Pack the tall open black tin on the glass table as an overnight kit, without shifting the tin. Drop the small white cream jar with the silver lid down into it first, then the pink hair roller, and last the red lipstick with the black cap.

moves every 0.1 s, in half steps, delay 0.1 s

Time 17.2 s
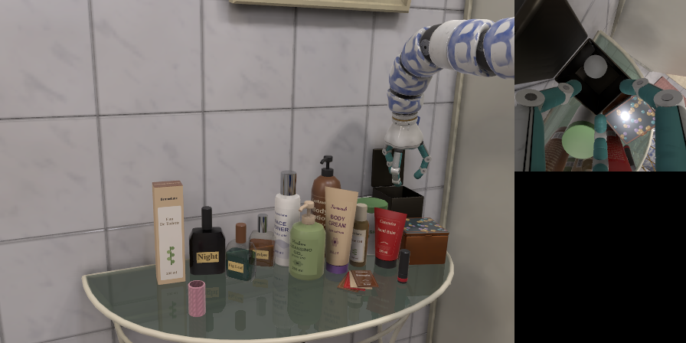C514 R594580542513596525546517413056t500465646i531518646m469518646e605503461

R490476448504488499500t500507499i491495498m508495498
R490482448506488499500t500498501i502501501m498501501
R489484446506486499500
R489486446507486498500
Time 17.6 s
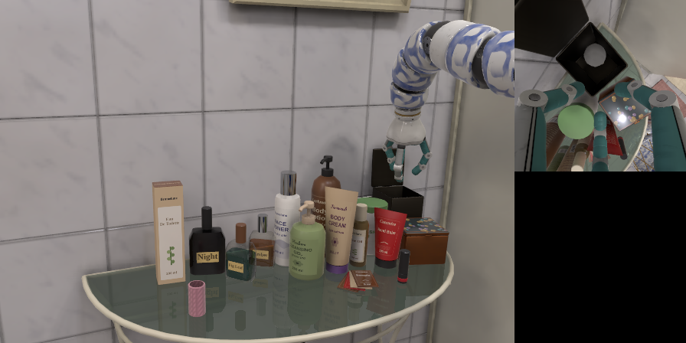C514 R592576534511595529552520417044t500469646i525515646m474515645e598509448

R487486443507486498500t500499500i502501500
R486486441509486498500
R481486434511484499500
R478486429511482497500
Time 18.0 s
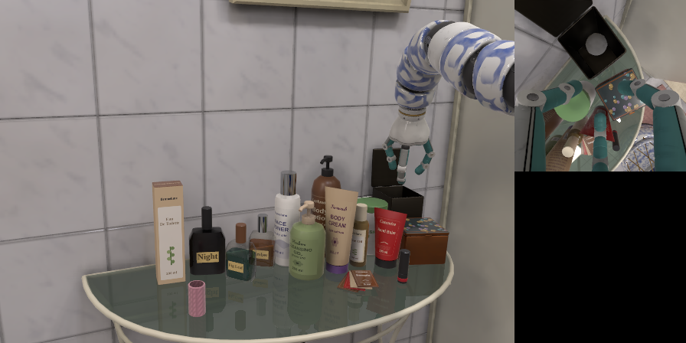C514 R590574525508594534559523422052t500466647i529517647m470517647e589512434

R475488424513480497500
R473488419515478498500
R464492411515476499500
R461494408515476498500
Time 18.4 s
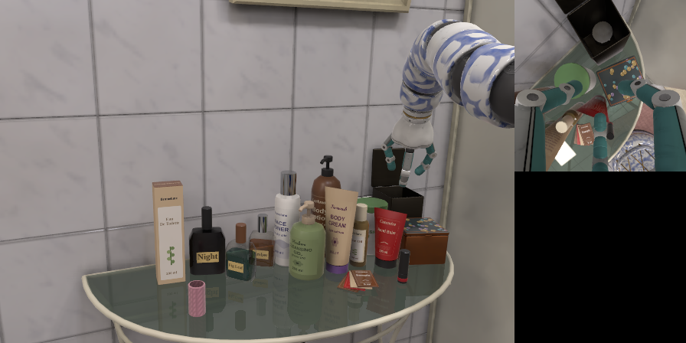C514 R586571513504591542567529432052t500466647i529517647m470517647e578513417

R456494409515476498500
R449500405515474499500
R443498404515472499500
R436502400515470499500
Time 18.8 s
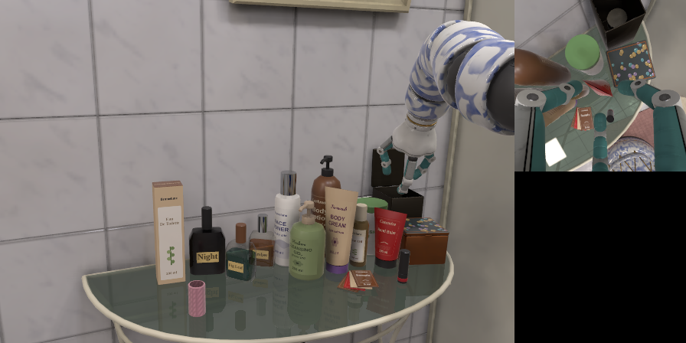C514 R579571498497587549576534445052t500466647i529517647m470517647e568513397

R425508395513466499500
R415512393510464500500
R410514396506464499500e489532392
R404520398505464497500e499554403
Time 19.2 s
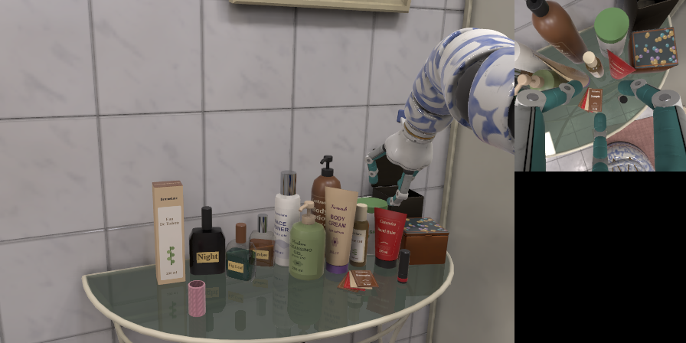C514 R567572481487583555585538463052t500466647i529517647m470517647e564516377

R400522405503464497500e516580419
R394526410501462496500e519574433
R389528415499462496500e508550444
R386532420499462496500e495526453
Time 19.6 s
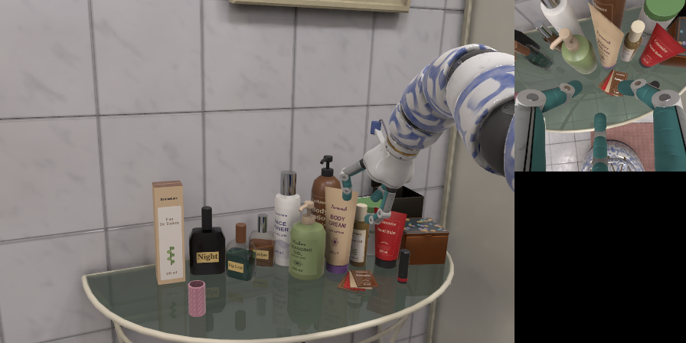C514 R550576465477582552591537483052t500466647i529517647m470517647e565527362

R382536426499462496500e487516460
R378538433501462496500e485514469
R377538441503462497500e482516481
R374538451505462497500e482518491
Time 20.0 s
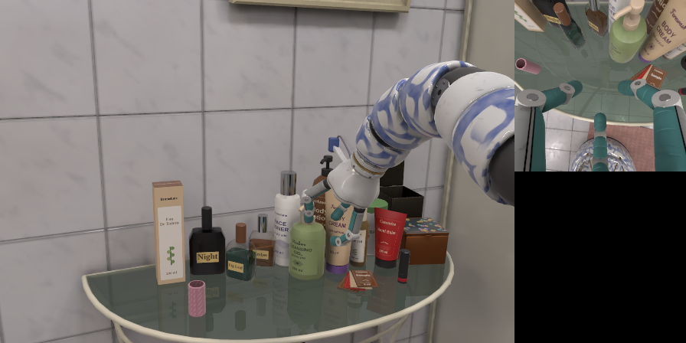C514 R530582452468583546594534503052t500466647i529517647m470517647e563531354

R370542458505462497500
R370544466506462499500e474514512
R369546472508462502500e474514522
R373544481510462502500
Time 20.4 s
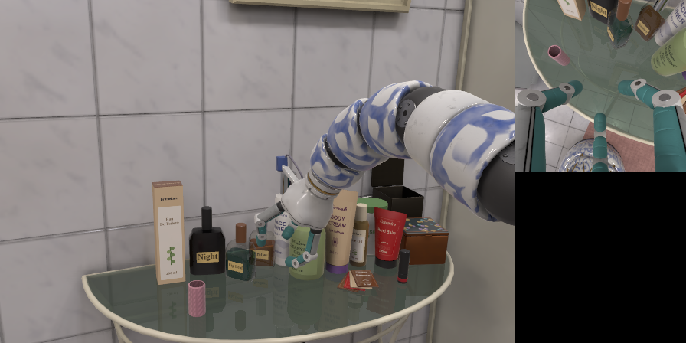C514 R508589444461583540592531525052t500466647i529517647m470517647e559534354

R381540489509464504500
R402532495507470504500
R430520501505480503500
R463510501
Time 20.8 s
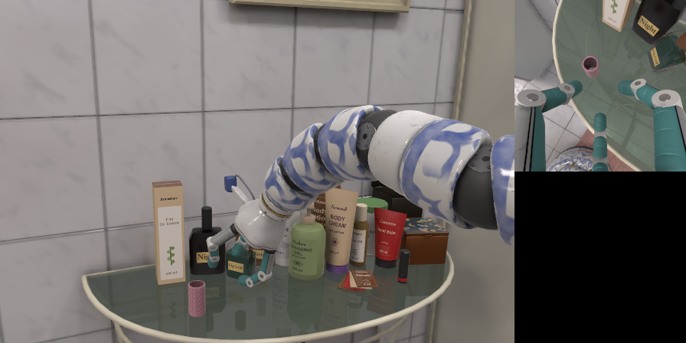C514 R487597442453581536585530544052t500466647i529517647m470517647e556537360

hold
R498500500500498502500
hold
hold
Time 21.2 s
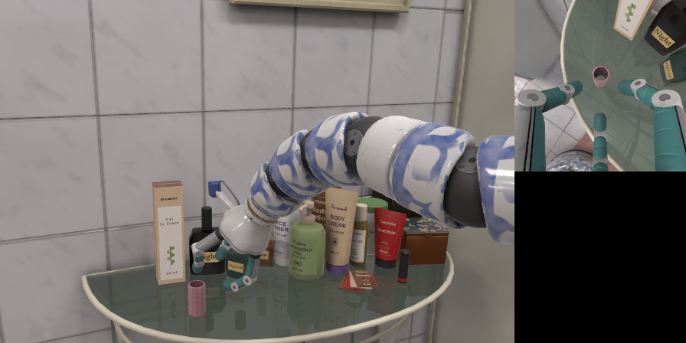C514 R483598442451580534582530549052t500466647i529517647m470517647e555537363

R500498500
hold
hold
R500498500
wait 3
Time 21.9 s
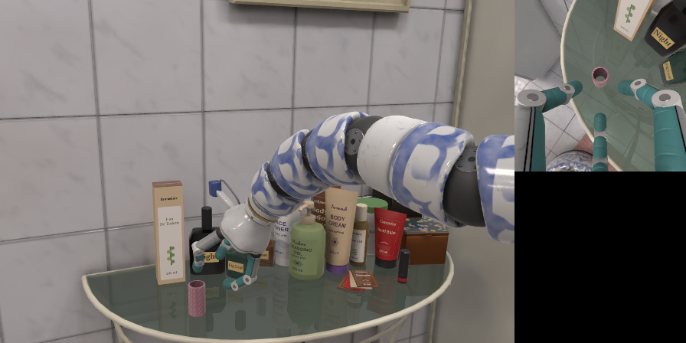C514 R483598442450580534582530549052t500466647i529517647m470517647e555537363

R491514504
R481530512
R470546520
R466552522
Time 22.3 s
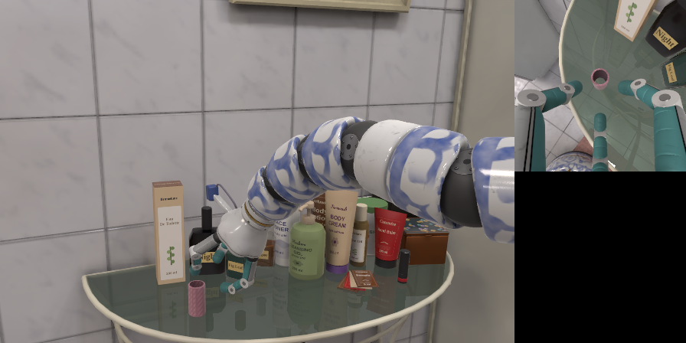C514 R481601444451580534582530549052t500466647i529517647m470517647e555538365

R469550519
R473544518
R478536515
R479532509
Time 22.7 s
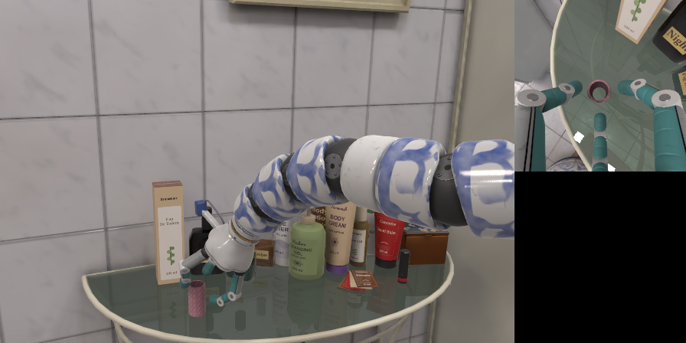C514 R475609448451580534582530549052t500466647i529517647m470517647e554541374

R486518507
Re500496516
R498502500502498500500
Rt500505500i496497500m505497500
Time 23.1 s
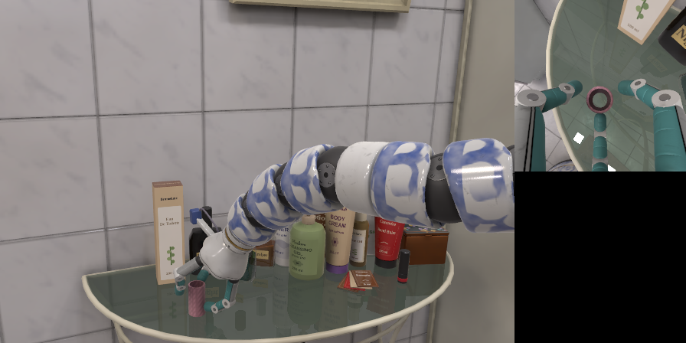C514 R473613449451580534582530549052t500466647i529517647m470517647e554542379

R500498500
R500498500500500500500t500505500i496497500
Rt500505500i495498500m505497500
Rt500505500i495498500m505497500
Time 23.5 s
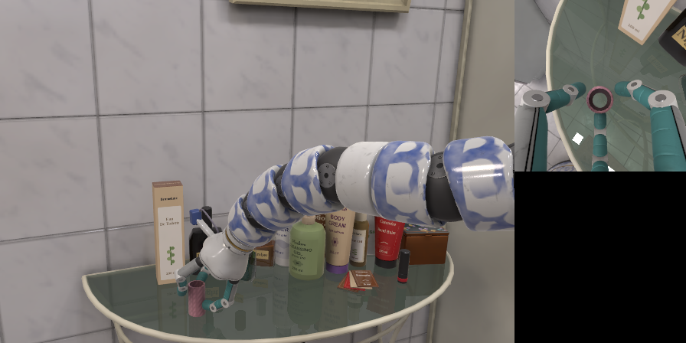C514 R473613449450580534582530549042t500471647i525514647m475514647e555542379

Rt500505500i495498500m505497500
Rt500505500i496497500m505497500
Rt500503500i498499500m505497500
Rt500504499i495497498m505497498
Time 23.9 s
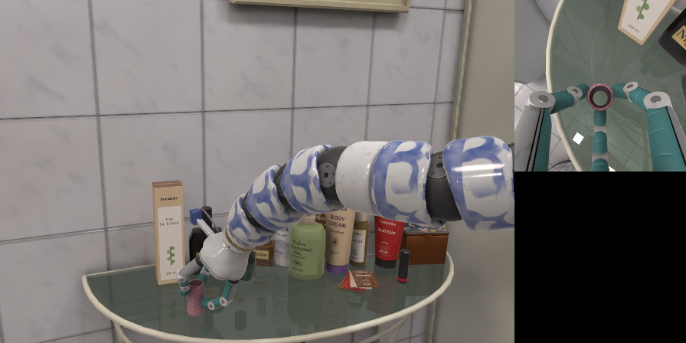C514 R473613449450580534582530549033t500476647i522513647m479512647e555542379

Rt500508497i489494495m510495495
R500496498t500511495i485491493m513493493
R503484497
R506468493m509495495
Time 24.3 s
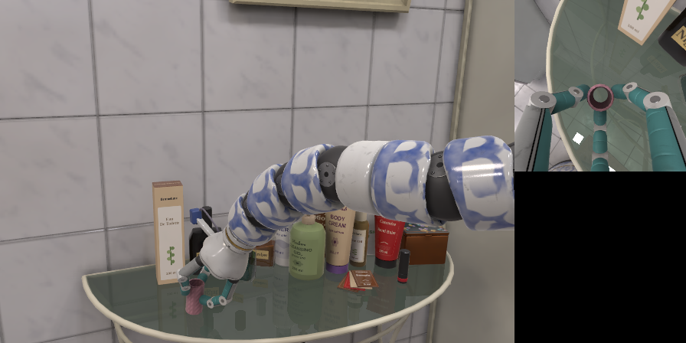C514 R473613449450580534582530549027t500478646i520512646m483509645e555542379

R508444492i487490493m508496496
R513430489
R513432491
R511448490
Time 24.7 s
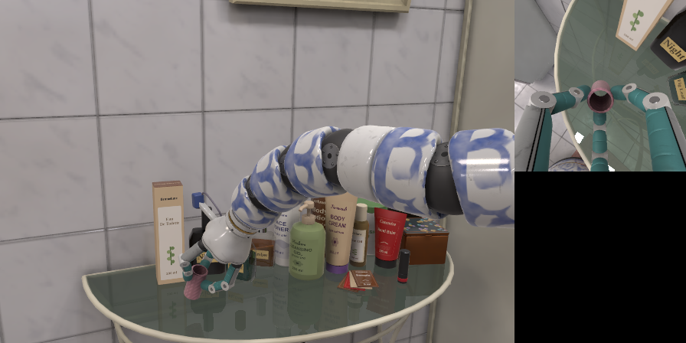C514 R475603448450580534582530549025t500478646i519512646m484508644e553538375

R506470493i489489494m508498497
Rt500508497i491490495m506499499
Rt500506497i493491496m503501499
hold
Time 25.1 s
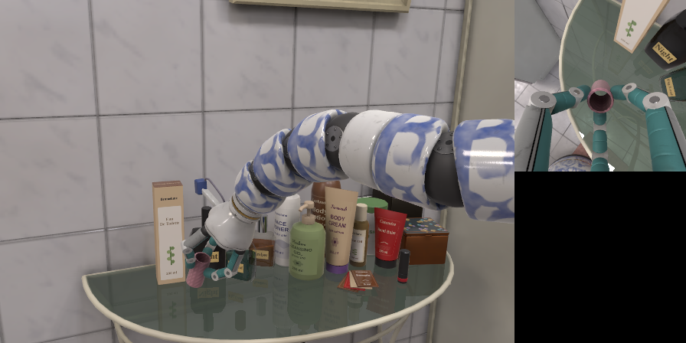C514 R476599447450580534582530549026t500478646i519512646m484509645e552535371

Ri493491496
hold
hold
R500478498
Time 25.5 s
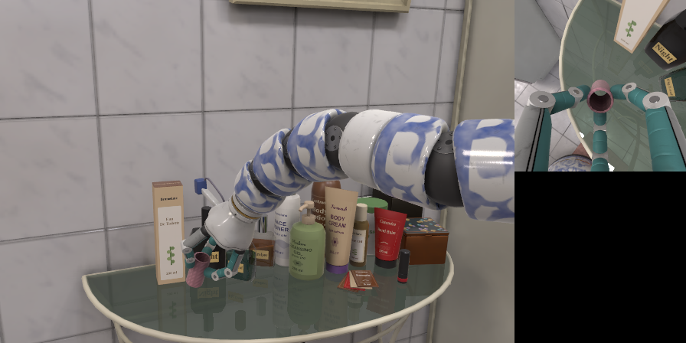C514 R476598447450580534582530549026t500478646i520512646m484509645e552535371

R502454499
R514422503500502500500
R531406508498506500500i492491495m502500500
R560404525499512498500
